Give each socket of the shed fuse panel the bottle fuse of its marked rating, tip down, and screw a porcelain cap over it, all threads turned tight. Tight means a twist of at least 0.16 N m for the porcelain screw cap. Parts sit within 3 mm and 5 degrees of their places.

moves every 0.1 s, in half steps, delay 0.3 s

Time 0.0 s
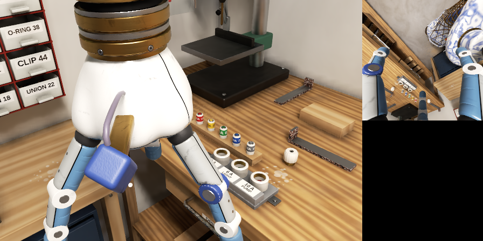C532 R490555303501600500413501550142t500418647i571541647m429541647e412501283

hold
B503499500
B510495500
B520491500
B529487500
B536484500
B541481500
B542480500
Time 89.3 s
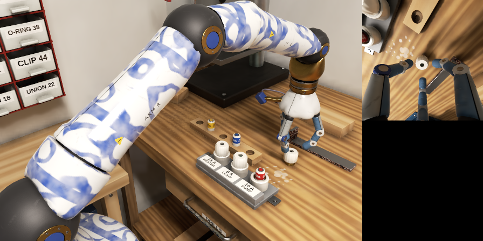C532 R566624420500600500574500568047t500469646i527515646m473516646e503540373

R500506500
R500514500
R500524500
R502530499
R502528499
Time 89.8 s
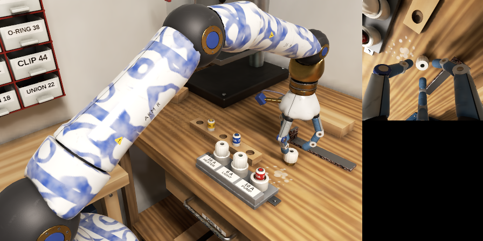C532 R566625420500600500574500568047t500469646i527515646m473516646e503540373

R500518500
R500510500
hold
hold
hold
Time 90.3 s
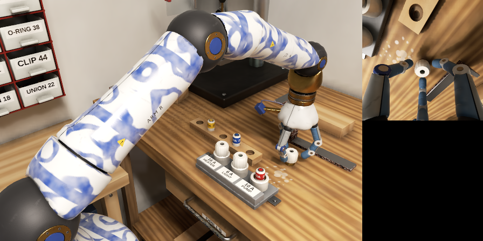C532 R566631420500600500574500568047t500469646i527515646m473516646e504542374

Rt500504500i496498500m504498500
hold
Rt500504500i496498500m504498500
Rt500504500i496498500m504497500
Rt500504500i496498500m504497500
Rt500504500i496498500m504497500
Rt500504500i496498500m504498500
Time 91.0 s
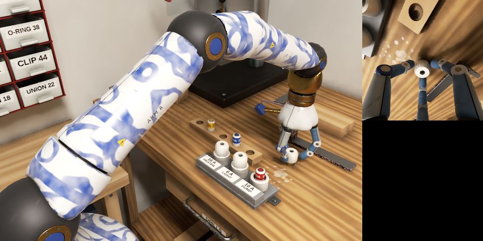C532 R566631420500600500574500568039t500473646i524514646m477514646e504542374

Rt500499500i496498500m499500500
Rt500504499i495497498m506497498
Rt500508497i490494495m512493495
Rt500509497m512493495
hold
R500496500m510494495
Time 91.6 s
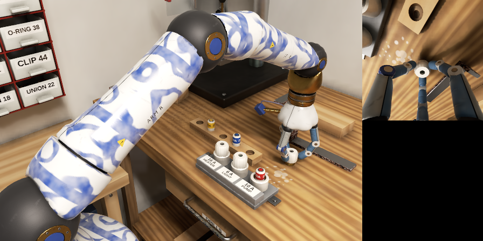C532 R566631420500600500574500568031t500476647i519511647m479512647e504542374

R500492500
R500486500
R500480500
R500474500500498500500
R500468500500496500500
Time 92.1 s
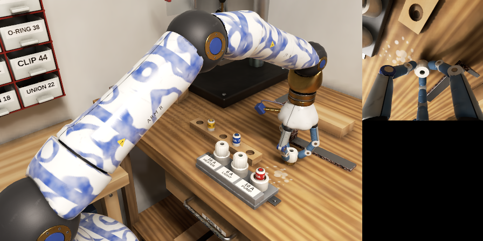C532 R566631420500600500574500568028t500477647i519510646m481511646e504542374

R500462500500482500500
R500458500500462500500
R499450498500438500500t500509496i490495495m510493495
R495442497500414500500t500510495i488494494m511492494
R486446486500398500500t500511495i487494493m513491493
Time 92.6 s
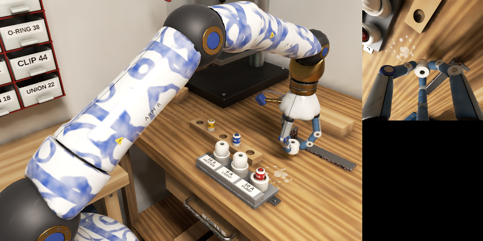C532 R566623420500600500569500572028t500477647i519510646m481511646e503539373

R473458473501392502500t500511495i486493493
R462472464501392502500m514491493
R456484459500392500500i487493494
R453492458500390500500
R455496457500390500500
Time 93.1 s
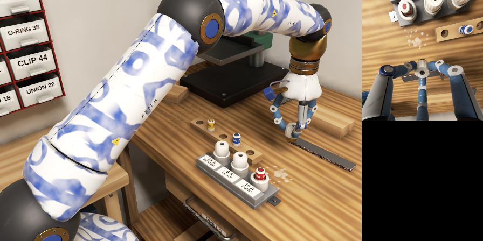C532 R563610416500600500495500600028t500478646i519511646m481511646e501531366

R453498455498390501500
R455500457498390501500
R458504462500392500500
R464508465501392502500e483478467
R472512472500396503500
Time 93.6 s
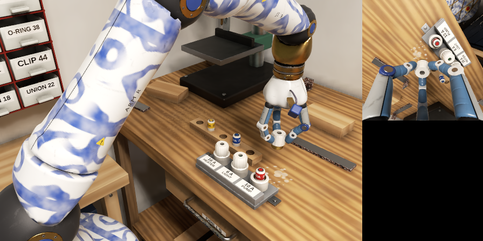C532 R550608405501600500411500546028t500478646i519511646m481511646e495518352

R480516482498404501500
R490518490500424500500
R495514494500450500500e516506482
R497508497501474502500e517508483
hold
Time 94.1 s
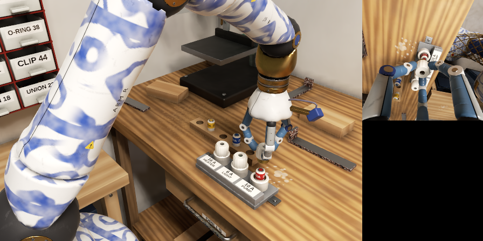C532 R542611396500600500413500451028t500478646i519511646m481511646e492513343

R500500500t500507497i492495496m510494495
hold
Rt500508497
R501504502
R503514500
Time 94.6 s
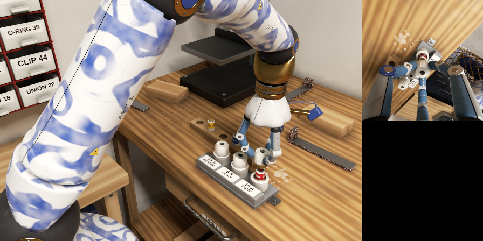C532 R541613396500600500427500431028t500477646i519511646m481511646e494514340

R503522500e514510499
R502526499e516510497
R500526500
R500524500
R500520500
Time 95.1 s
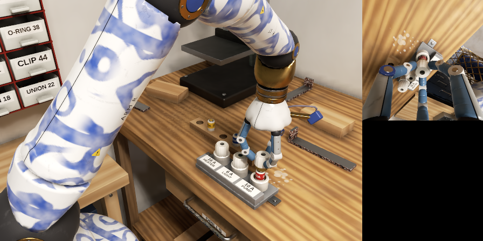C532 R541616396500600500427500431028t500477646i519510646m481511646e496515340

R499514498i491496497m509493496
R499510498499514498500
R502504499499538498500
R502502499500568500500t500508497i490495496m511491494
R502504499500594500500t500510496i488494494m513490493
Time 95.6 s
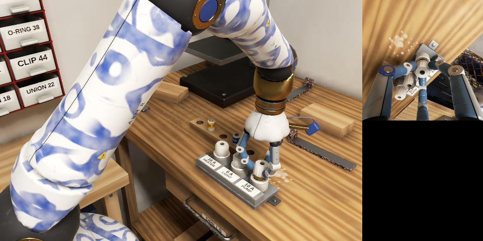C532 R541622396499600500427500431028t500478646i519511646m481511646e499517341

R502504499498610501500t500511496i487493494m514489493
R503502500498614501500
R503502500497614500500
R502502499497614500500t500510496m514489492
R502502499500614500500
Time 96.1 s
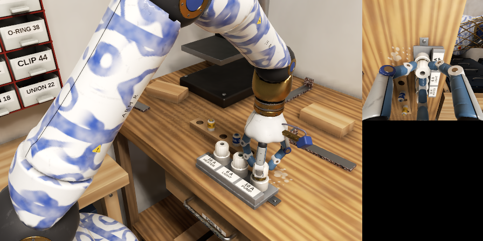C532 R541622396500600500400500493028t500478646i519511646m481511646e495516345

R502502499500616500500
R502502499498616501500
R503502500498616501500
R502502499499614498500
R502502499499614498500i485493493m513489493
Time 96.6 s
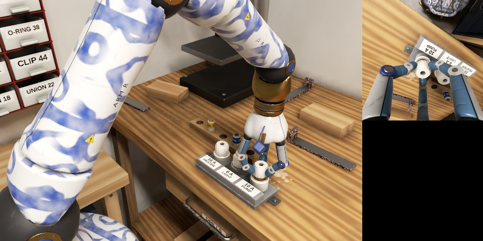C532 R541622396500600500446500584028t500479646i519511646m481512646e491514351

R502502499500616500500
R502502499500614500500
R502502499500614500500
R502502499500614500500
R502502499500616500500
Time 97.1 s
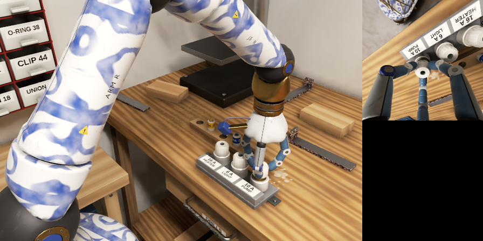C532 R541623396500600500548500588028t500478646i519511646m482512646e486514357

R502502499498614501500
R502502499498614501500
R502502499499614498500i485495494m512489494
R502502499499614498500
R502502499500616500500
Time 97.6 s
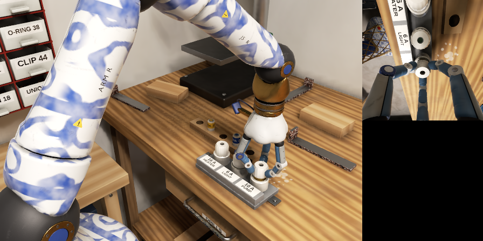C532 R541623396500600500600500499028t500478646i519510646m482511646e482515362

R502502499500616500500
R502502499499614498500
R502502499499614498500
R500502500500614500500
R500502500500616500500i488494494m515491492
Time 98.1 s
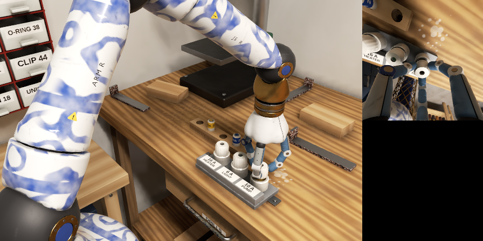C532 R541623396500600501547501412028t500477646i518511646m480510646e478517369

R502502499500614500500
R502502499500602500500
R502500499497582500500
R501500502497554500500
R503500500500526500500
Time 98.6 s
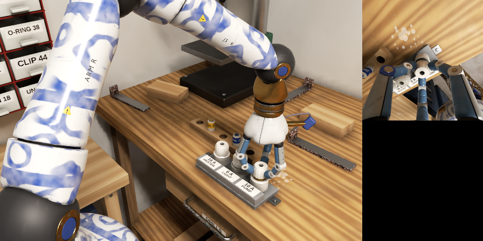C532 R541623396500600501445501417028t500478646i518511646m480510646e473521376

R502500499
hold
hold
Rt500505498i494496498m507494497
Rt500501500i499500500m501500500
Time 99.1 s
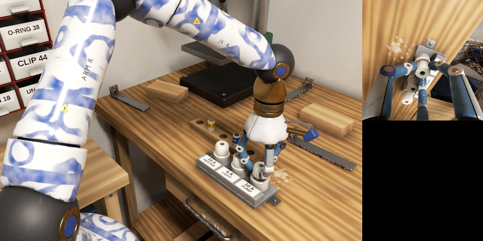C532 R541623396500600500415500447028t500478646i518511646m480511646e471523380

R502500499500496500500t500499500i501500500m499500500
R502500499500488500500t500498500i501501500m499501500
R500500500500468500500t500498500i502501500m499501500
R500500500500446500500t500497500i503501500m499501500
R500500500500418500500
R500500500500398500500m499501500
R500498500500390500500t500499500i502501500
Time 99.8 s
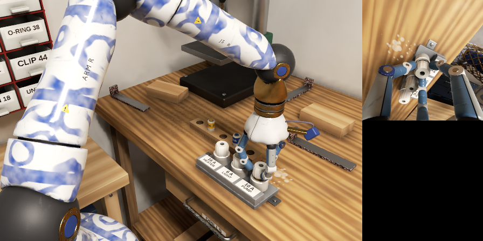C532 R541623396500600500422500438033t500476646i520513646m477512647e471522379

R500498500500388500500t500499500
R500500500500386500500
R500500500501388502500i501500500
R500498500501388502500t500499500
R500500500500388500500
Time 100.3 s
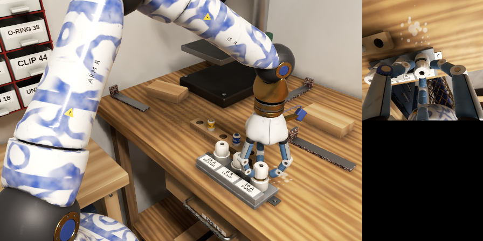C532 R541623395500600500503500400038t500473646i523514646m476514647e476518372

R500500500500388500500
R500498500501388502500
R502500499501388502500
R500500500501390502500
R500498500501388502500
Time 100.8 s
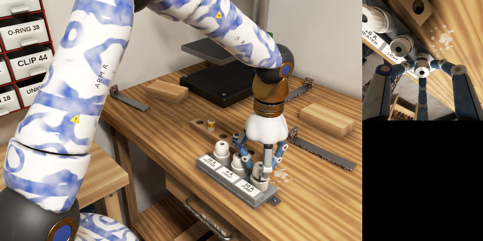C532 R541623396500600499589499455039t500472646i524514646m476514647e480516365

R500498500500388500500
R500500500500388500500
R500500500501388502500
R500500500501388502500
R500500500500388500500
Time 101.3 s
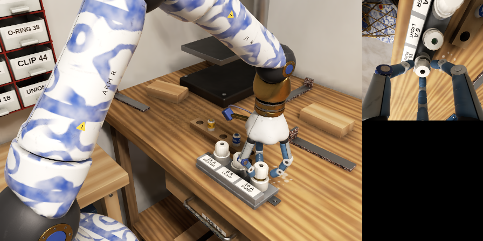C532 R541623395500600500583500556039t500472646i524514646m476514647e485515359

R500500500500388500500
R500500500501388502500
R500500500501388502500
R500500500502388499500
R500500500502388499500
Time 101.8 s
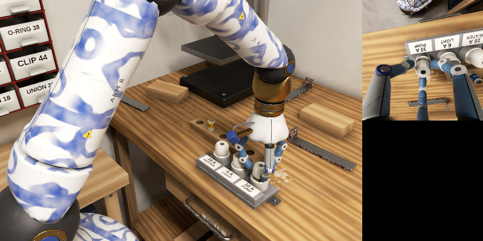C532 R541623396500600499490501600039t500472646i524514646m476514647e489515353

R500498500500388500500
R500498500501388502500
R500500500501388502500
R500500500502388499500
R500500500502392499500
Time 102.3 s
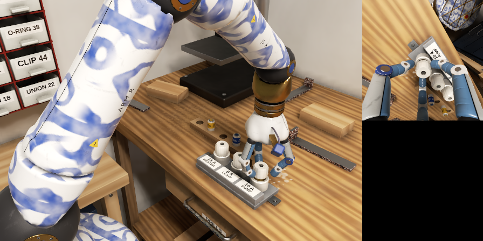C532 R542623396500600500408500539039t500472646i524514646m476514647e494515347

R500500500500410500500
R502500499500432500500
R499500498501462502500
hold
R500498500500500500500
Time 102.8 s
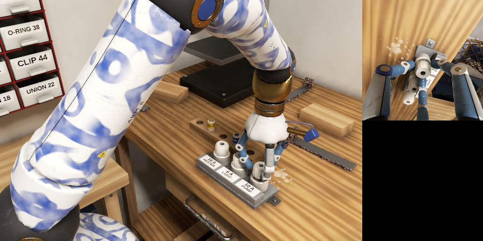C532 R542623396500600500417500444039t500472646i524514646m476514647e499517342

hold
Rt500502500i498499500m503498499
Rt500504500i496498500m505497499
R500500500500502500500t500504500e506504492
Rt500504500i496498500m500501500e510504490
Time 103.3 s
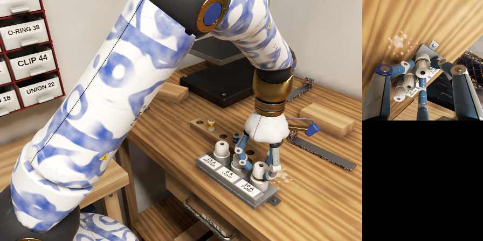C532 R542623396500600500428500431039t500472646i524514646m476514647e500518341

R502500499500504500500t500504500i496498500m499501500
R502500499500506500500t500504500i501500500
R500500500500512500500t500502499i497498499m506496498
R500500500500530500500t500506497i491495496m512493495
R500500500500554500500t500510495i485492493m517490492
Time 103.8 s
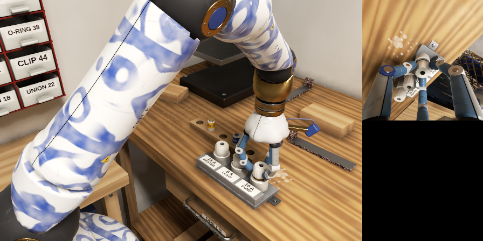C532 R542623395500600500426500432032t500477647i520512647m478513647e501518339

R500500500500582500500t500507497i490495495m511492495
R500500500499602498500i489496495m511492495
R500500500497610500500t500507497i487496494m513491494
R501500502498612501500t500509496i485495493m514490493
R501500502500612500500m515489493
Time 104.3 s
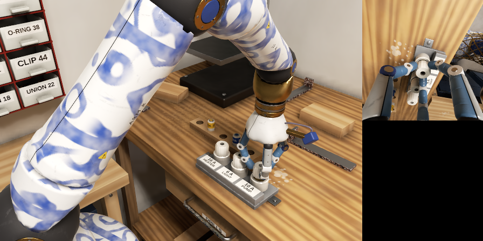C532 R542623395500600500405500468029t500479646i519510646m480513646e499517342

R501500502499612498500i484494493m514489493
R501500502499612498500
R501498502500612500500
R503498500500612500500i483496493
R503500500498612501500
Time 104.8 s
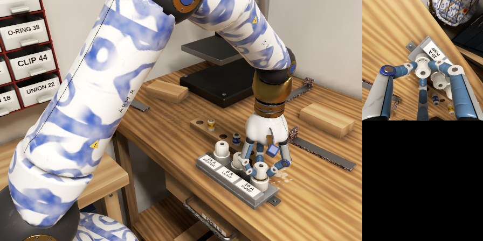C532 R541623395500600500425500567028t500479645i520510646m480513646e494515348

R503500500498612501500
R503500500499612498500
R503500500499612498500
R503498500500612500500
R504500499498614501500
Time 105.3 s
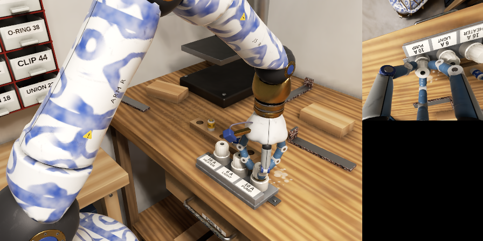C532 R541623396499600500522500598028t500479646i520510646m480512646e489515354

R503500497497612500500
R503498497499612498500
R503500497500610500500
R502500499500612500500t500511496i483497493m513491494
R502498499499612498500
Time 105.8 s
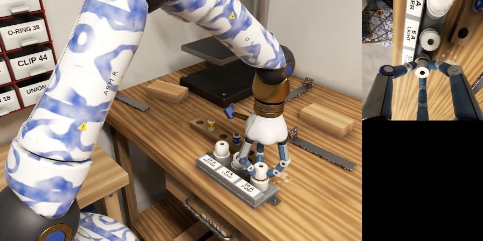C532 R541623396500600500596500528029t500478646i519510646m480511646e485515360

R500498497499612498500
R500500497500612500500e488506517
R500500497498612501500
R500498497498612501500
R499498498499612498500
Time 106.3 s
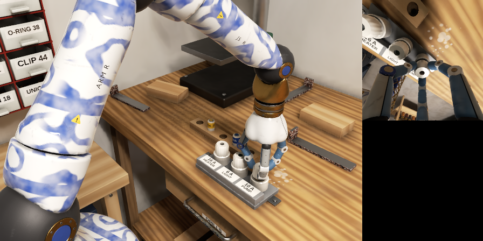C532 R541624396500600500571500430029t500478646i518510646m479511646e480516366

R499500498499612498500
R499498498500612500500i485496493m515491492
R500498500500608500500
R498498501499590498500e480516529
R498498501499568498500
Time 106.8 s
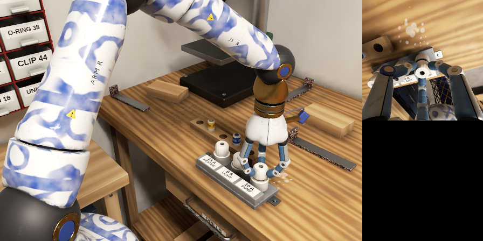C532 R541624396500600500473500404028t500478646i518511646m479511647e476519372

R498498501500536500500
hold
hold
R500498500500500500500t500507497i488497495m512493495
R500498500500502500500t500502499i496499499m504498499
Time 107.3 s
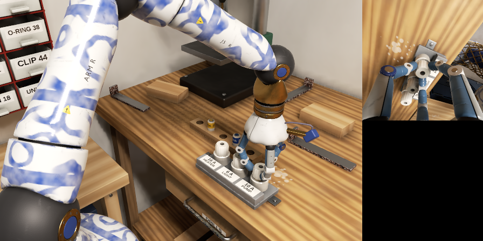C532 R541624396500600500416500446028t500479646i518511646m479512646e472522378

R498496501500496500500t500499500i501500500m499500500
R498496501500486500500t500499500i501501500m499500500
R500498500500468500500t500498500i501501500m498500500
R500500500500446500500t500498500i501501500m498501500
R500500500500418500500t500497500i502501500
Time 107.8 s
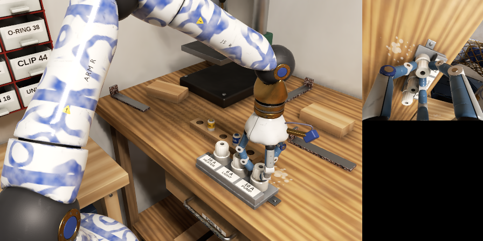C532 R541624396500600500416500446031t500477646i520511647m478513647e472522378

R500500500500398500500
R500500500500388500500t500498500i502501500
R500498500500388500500i502501500
R502498499500388500500t500499500
R502500499501388502500
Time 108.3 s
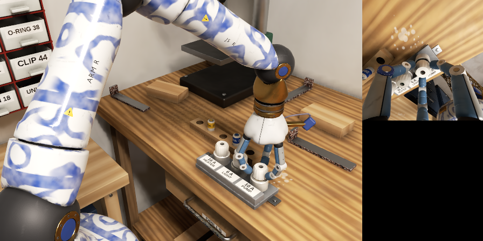C532 R541624396500600500462500407037t500474646i522513647m476513647e475519373

R500500500501388502500
R500500500500388500500
R500498500500388500500
R500500500501388502500
R500500500501388502500
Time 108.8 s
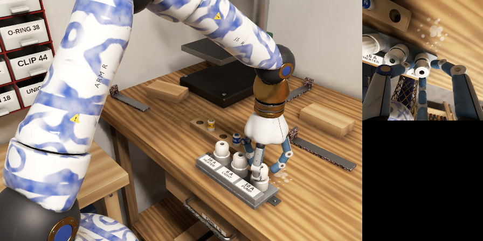C532 R541624396500600500563500422039t500472646i524514647m476513647e480517366

R499500498501388502500
R500498500501388502500
R500500500500388500500
R500500500500390500500
R500500500501388502500
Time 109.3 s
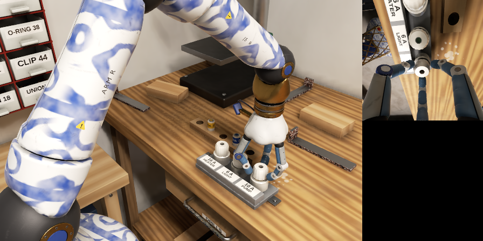C532 R541624396500600500598500517039t500472646i524514647m476513647e484515360

R502500499501388502500
R502500499502388499500
R500500500502388499500
R498500501500388500500
R500500500500388500500
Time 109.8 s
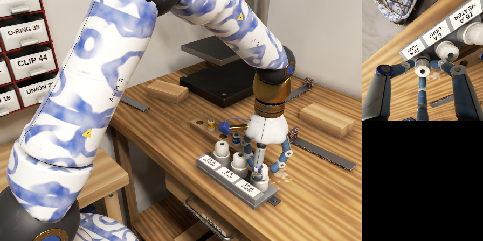C532 R542624396500600500532500595039t500472646i524514647m476513647e489515354

R500498500501388502500
R500498500501388502500
R500500500500388500500
R499500498500388500500
R499500498502390499500
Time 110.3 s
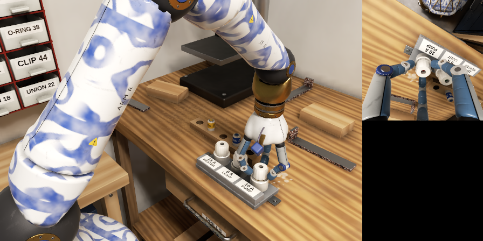C532 R541623396500600500433500574039t500472646i524514647m476513647e493515349

R502500499503388500500
R501500502501390502500
R501500502500408500500
R500500500502432499500
R499498498502464499500
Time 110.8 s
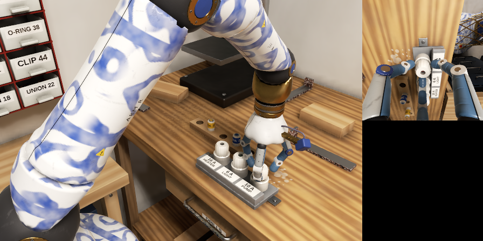C532 R542623396500600500403500477039t500472646i524514647m476513647e498517343

R499500498500488500500
R500500500
hold
Rt500502500i498498500m503499500
R500500500500502500500t500504500i496497500m505498500
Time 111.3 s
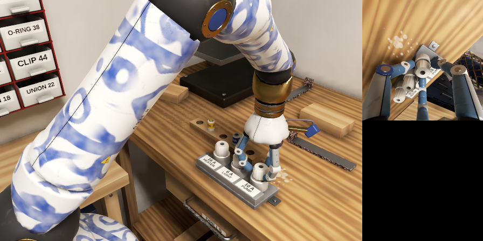C532 R542623396500600500428500431039t500472646i524514647m476513647e501518339

Rt500504500i496497500m505497500
R500500500500502500500t500504500i495497500m501500499
R500500500500504500500t500504500i495497500m500500499
R500500500500506500500t500504500i499500500
R500500500500512500500t500503499i495497498m507496498
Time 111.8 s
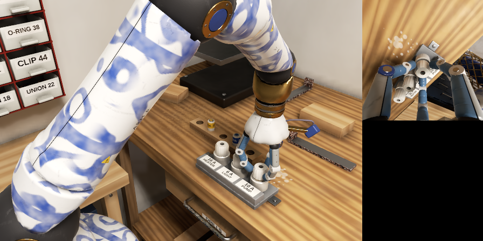C532 R542624396500600500427500431033t500476646i521512647m478512647e501518339

R500500500500532500500t500508496i487493493m514491494
R500500500500556500500t500513493i480489489m520488490
R500500500500584500500t500511495i482491491m517489492
R500498500500604500500t500512495i481491490m518489491
R500498500498614501500t500513494i480490489m519488490
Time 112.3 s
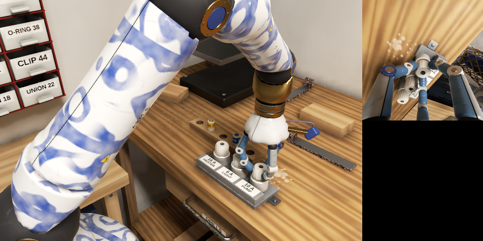C532 R542624396500600500419500442029t500479646i519510647m479512646e500518340

R501500502497616500500
R501500502497616500500
R501498502500616500500
R501500502500614500500
R501500502499614498500
